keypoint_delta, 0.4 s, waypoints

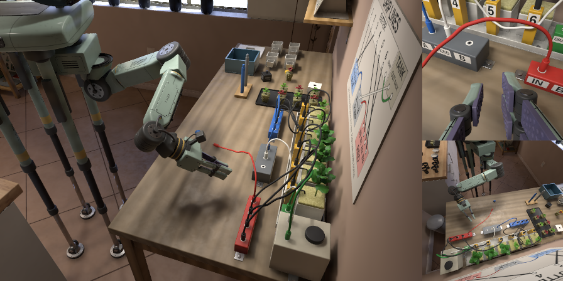R 27 632 641, 82 57 6, 8 -1 -100, 21. Base. Camera 724, -1 63 78, 100 1 0

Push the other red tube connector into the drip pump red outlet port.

R548455626403585456371586460 B500501500
